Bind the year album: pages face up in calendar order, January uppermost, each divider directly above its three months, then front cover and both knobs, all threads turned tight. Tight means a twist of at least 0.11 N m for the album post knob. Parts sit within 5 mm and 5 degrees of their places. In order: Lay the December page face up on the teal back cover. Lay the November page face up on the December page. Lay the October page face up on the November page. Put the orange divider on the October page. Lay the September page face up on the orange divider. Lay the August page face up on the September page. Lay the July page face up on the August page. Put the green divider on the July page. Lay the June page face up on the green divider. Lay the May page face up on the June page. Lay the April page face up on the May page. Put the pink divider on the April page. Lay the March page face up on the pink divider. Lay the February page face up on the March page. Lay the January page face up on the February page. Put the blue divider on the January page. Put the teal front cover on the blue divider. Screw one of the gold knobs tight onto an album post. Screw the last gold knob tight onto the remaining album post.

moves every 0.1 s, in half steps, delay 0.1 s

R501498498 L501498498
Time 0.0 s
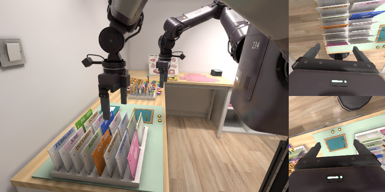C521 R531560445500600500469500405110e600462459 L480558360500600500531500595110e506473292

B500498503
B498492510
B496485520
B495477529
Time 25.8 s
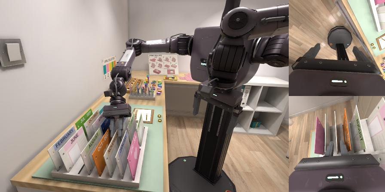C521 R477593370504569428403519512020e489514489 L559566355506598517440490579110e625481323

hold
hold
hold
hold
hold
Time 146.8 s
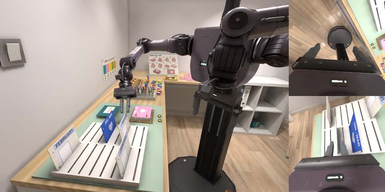C521 R481590411504570428403519513020e505514527 L559566355506598517440490579110e625481323

R508524498
R506512501
hold
hold
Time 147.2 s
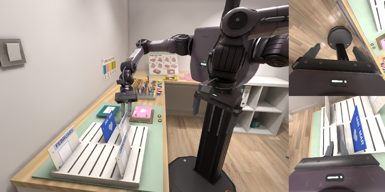C521 R482593411504570428403519513020e504515527 L559566355506598517440490579110e625481323

R502498500500500500480
hold
hold
hold
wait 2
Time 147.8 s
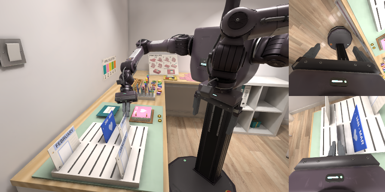C521 R482593411504570428403519513002e504515526 L559566355506598517440490579110e625481323

hold
hold
R498478500
R494454501
R488426503
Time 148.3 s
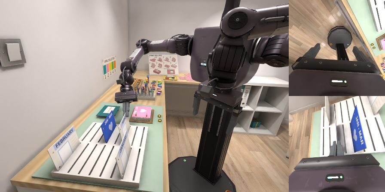C521 R481590411504570428403519513001e505514528 L559566355506598517440490579110e625481323

R486406501
R484402502
R486412503500500498500
R493436512501500494500
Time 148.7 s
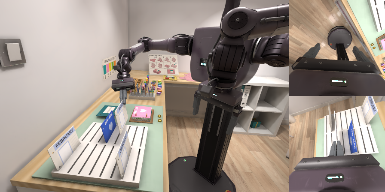C521 R478571412504570428403519513001e507510530 L559566355506598517440490579110e625481323

R502464524501502485500
R511488540498502476500
R518506553499502469500
R522516561502504465500
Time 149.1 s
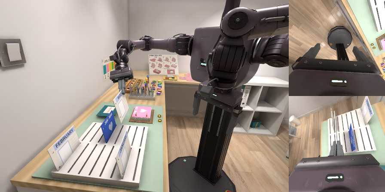C521 R479565419513568428406532514001e511510534 L559566355506598517440490579110e625481323

R525518562502504463500
R525520562500504463500
R522520561500504463500
R524520560501504461500
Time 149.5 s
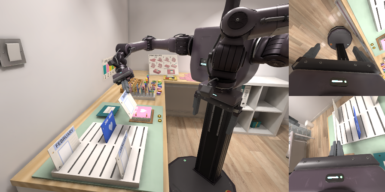C521 R483569432529562427419557517001e516509539 L559566355506598517440490579110e625481323

R524520560502504463500
R522518561502504463500
R523516563502504463500
R522518561500504463500
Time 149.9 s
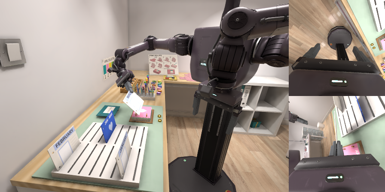C521 R488574446544552427440578520001e519509541 L559566355506598517440490579110e625481323

R522518561500504463500
R522518559502504463500
R521520557502502463500
R520528553500502463500
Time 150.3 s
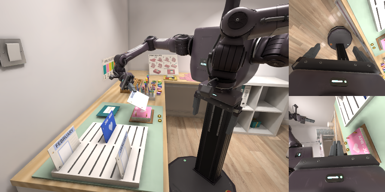C521 R492578459554538425465591521001e518509541 L559566355506598517440490579110e625481323

R519538547502504463500
R514550536502504465500
R509560522501502469500e447530440
R506554509501502477500e457524448
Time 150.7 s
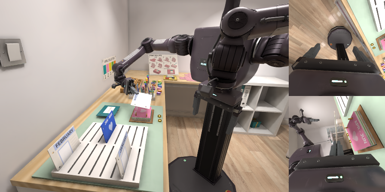C521 R495588469560522423492597522001e509515532 L559566355506598517440490579110e625481323

R505542503501502485500
R507530503500500492500
R504512501
R502502500500500500500
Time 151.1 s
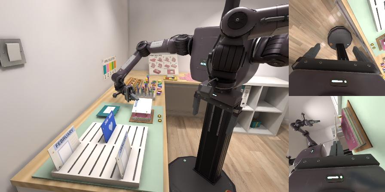C521 R496596469562516423503598522001e505518526 L559566355506598517440490579110e625481323

hold
hold
hold
R504502499
R503506497
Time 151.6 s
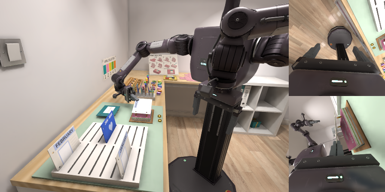C521 R496596469562516423503598522001e505519526 L559566355506598517440490579110e625481323

R503512497
R504518499
R504520499
R504520499500500500523
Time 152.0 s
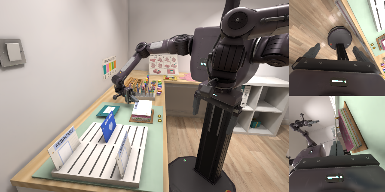C521 R496600469562516423503598522001e504521525 L559566355506598517440490579110e625481323

hold
R502502500
hold
hold
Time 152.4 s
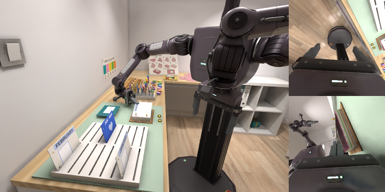C521 R496602469562515423503598522012e504523524 L559566355506598517440490579110e625481323

hold
R502498501
R498498509
R492498518
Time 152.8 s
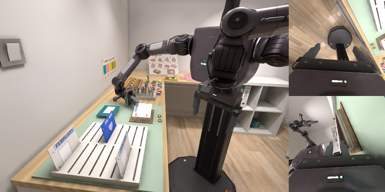C521 R496602469562515423503598522024e503522523 L559566355506598517440490579110e625481323

R484498530
R480498537
R481498533
R489498523
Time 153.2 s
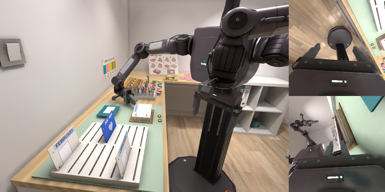C521 R492602476562515423503598522024e501521521 L559566355506598517440490579110e625481323

R497498513
hold
hold
hold
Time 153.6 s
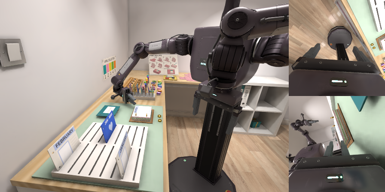C521 R490602479562515423503598522024e501520520 L559566355506598517440490579110e625481323

R494492485501500506496
R484486467501500512500
R471478445499498521500
R463474427499496529500
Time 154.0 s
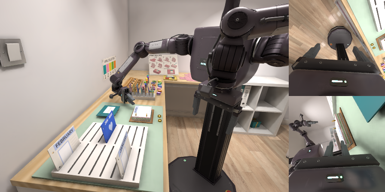C521 R486600472560521423494597522020e501519521 L559566355506598517440490579110e625481323

R456470418499496533500
R454468416499498533500
R452470417499498533500
R452470417499496533500
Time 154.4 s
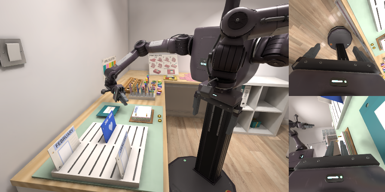C521 R476594454556535425469593521020e501517522 L559566355506598517440490579110e625481323

R452470415499496533500
R453474412500498535500
R451476413500498535500
R452478415499498533500
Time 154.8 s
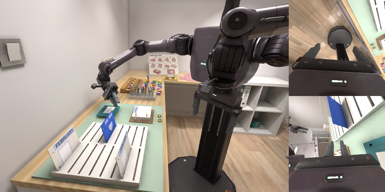C521 R464588435547549426446582520020e498516517 L559566355506598517440490579110e625481323

R449480413500496535500
R449484411500496535500
R449486411498498535500
R451488411498498535500
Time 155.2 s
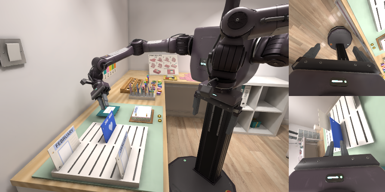C521 R452585415535559427426565518020e493515505 L559566355506598517440490579110e625481323

R449490411500498535500
R449494411500496535500
R449496411500496535500
R449496411500498537500
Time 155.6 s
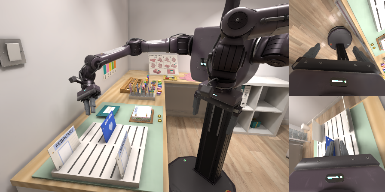C521 R440584396521566428411544515020e489514489 L559566355506598517440490579110e625481323

R450494415500498535500
R456494424499498531500
R469496444500498525500
R480498466500498516500
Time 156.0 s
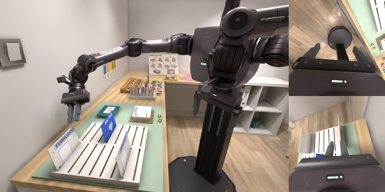C521 R430583379507569428404523513020e489514472 L559566355506598517440490579110e625481323

R490496484500500508500
R497498495
R502498500499500502500
R504500501
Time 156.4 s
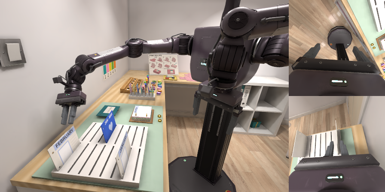C521 R428583376504569428403519513020e490514469 L559566355506598517440490579110e625481323

hold
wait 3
R505498503
R505498505
hold
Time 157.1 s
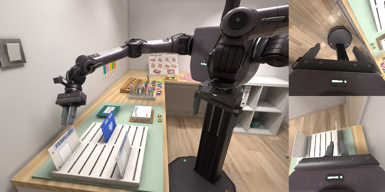C521 R428583376504569428403519513020e490514469 L559566355506598517440490579110e625481323

hold
hold
R506508501
R508520500
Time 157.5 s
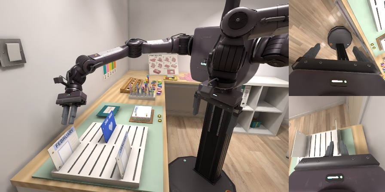C521 R428583377504569428403519513020e490514469 L559566355506598517440490579110e625481323

R511532502
R511538502
R511534502
R508522500
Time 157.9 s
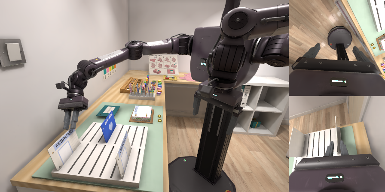C521 R429591376504569428403519512020e490518469 L559566355506598517440490579110e625481323

R507510503
hold
hold
R502498501502500500480
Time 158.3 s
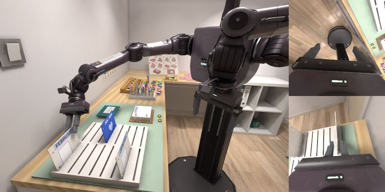C521 R430593376504569428403519513020e491519469 L559566355506598517440490579110e625481323

hold
hold
hold
hold
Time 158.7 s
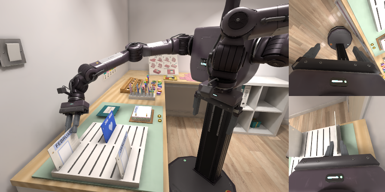C521 R429593376504570429403519513017e491519468 L559566355506598517440490579110e625481323

hold
hold
hold
R502478501
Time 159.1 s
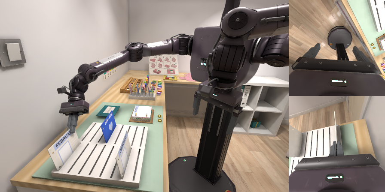C521 R429593376504570429403519513001e491519468 L559566355506598517440490579110e625481323

R497454503
R491424504
R487406505
R487400505
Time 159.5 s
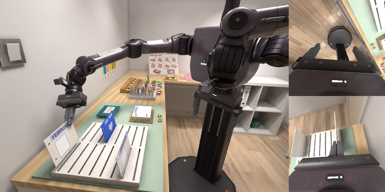C521 R427578377504570429403519513001e490511469 L559566355506598517440490579110e625481323

R492410508500500498500
R505434523500502492500
R526456541500502484500
R546478565500504473500
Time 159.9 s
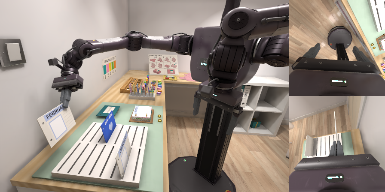C521 R428564381508570429404525514001e489504474 L559566355506598517440490579110e625481323

R562494582500504465500
R570500591500504463500
R574504590499502461500
R574506590499502461500
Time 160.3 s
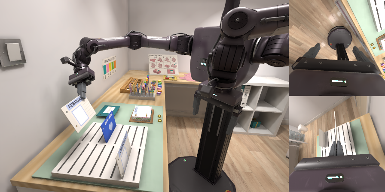C521 R442563400523565428415549517001e490505495 L559566355506598517440490579110e625481323

R574508588501504461500
R574510588501504461500
R574512590501502461500
R572514590501502461500
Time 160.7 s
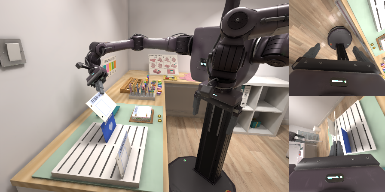C521 R457565419539556427433572519001e496508513 L559566355506598517440490579110e625481323

R572518588499504461500
R569520587499504461500
R569522587502502463500
R569524585502502463500
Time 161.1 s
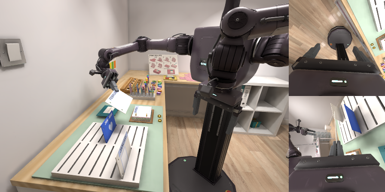C521 R472570438551543426456588521001e504511526 L559566355506598517440490579110e625481323

R567526585500504463500
R567528585500504463500
R566530583500502463500
R564540580500502465500
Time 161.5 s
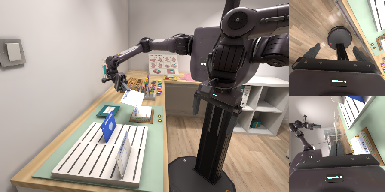C521 R486576457559527424483596521001e510512533 L559566355506598517440490579110e625481323

R557550571501502469500
R543560552500502475500e480512476
R528568531501500485500e479516472
R516560515501500494500e482524475
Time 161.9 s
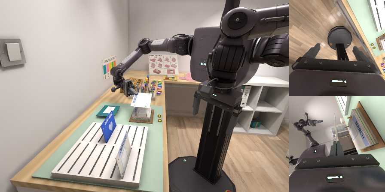C521 R495589469561516423502598521001e507515530 L559566355506598517440490579110e625481323

R510546506
R504526501
R502512500
hold
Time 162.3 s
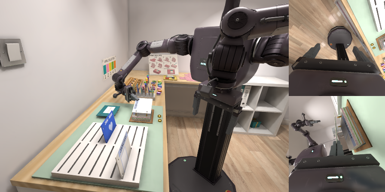C521 R496596470561515423503598522001e506518528 L559566355506598517440490579110e625481323

hold
R502498500
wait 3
R501498498
hold
R501498498
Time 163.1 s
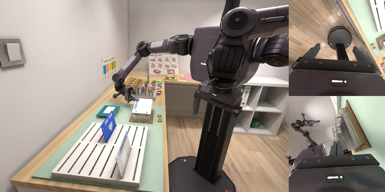C521 R496596469561516423503598522001e505518527 L559566355506598517440490579110e625481323

hold
hold
hold
R504502499
R504506499500498500500
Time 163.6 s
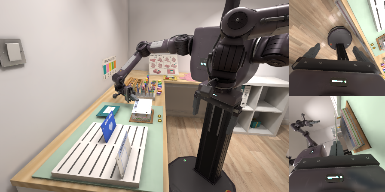C521 R496597469561516423503598522001e505519527 L559566355506598517440490579110e625481323

R504510499
R501516498
R504518499
R504516501500500500523
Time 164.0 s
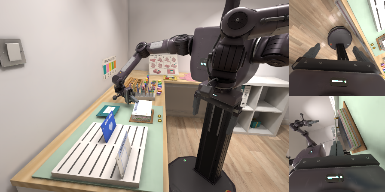C521 R496600469562515423503598522001e504521525 L559566355506598517440490579110e625481323

R504510501
hold
R502500500
hold
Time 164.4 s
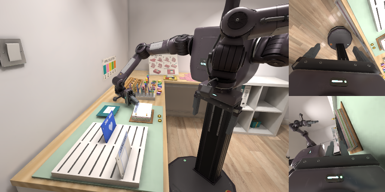C521 R496602469562515423503598522024e504522524 L559566355506598517440490579110e625481323

hold
hold
R498498509
R492498518
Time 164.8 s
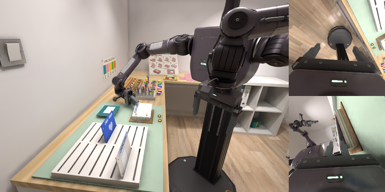C521 R495602470562515423503598522024e503521524 L559566355506598517440490579110e625481323

R484498530
R480498537
R481498533
R489498523
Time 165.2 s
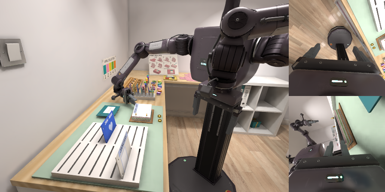C521 R491602477562515423503598522024e501520521 L559566355506598517440490579110e625481323

R496496511
R501496504
hold
hold
R502494481500500508496
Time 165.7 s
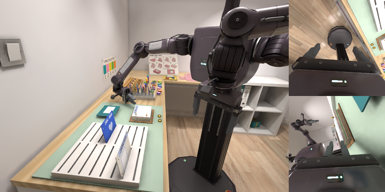C521 R490602479562515423503598522024e501520521 L559566355506598517440490579110e625481323

R503490460499500515500
R504484436499498523500
R503478417501496531500
R501474405500496535500
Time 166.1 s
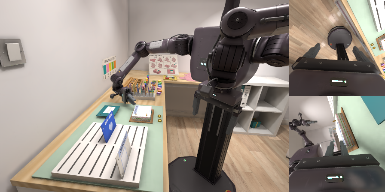C521 R490599468560523424490597521020e505518527 L559566355506598517440490579110e625481323

R497472400500496537500
R497472398499496539500
R497472396499498539500
R497474398498498537500
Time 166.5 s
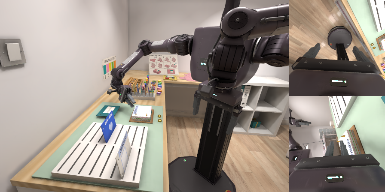C521 R489594446554540426462590521020e509515532 L559566355506598517440490579110e625481323

R499476398498496537500
R499478398498496537500
R497480398498498537500
R497482400498498537500
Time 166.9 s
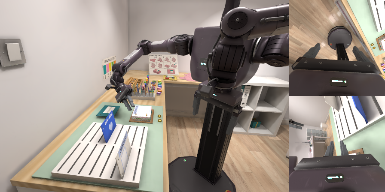C521 R488589423543553427438576519020e505517527 L559566355506598517440490579110e625481323

R497484400500496537500e466506448
R497486398500496537500
R497486398499498539500
R497488400499498539500
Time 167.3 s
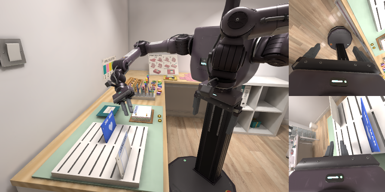C521 R486586401529563428419556517020e498518516 L559566355506598517440490579110e625481323

R497488400498496537500
R496488402500496535500
R495488409500498535500
R498490431498498527500e483494436
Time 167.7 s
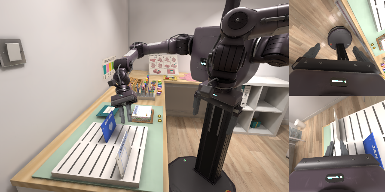C521 R485584379512569428406531514020e492520499 L559566355506598517440490579110e625481323

R500494455498498519500e490494457
R498494476500500510500
R502496489501500504500
R501498496499500502500
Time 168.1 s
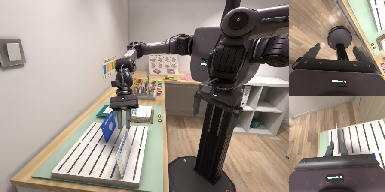C521 R484583369504570429403519513020e490519493 L559566355506598517440490579110e625481323

hold
hold
hold
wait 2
R501498504
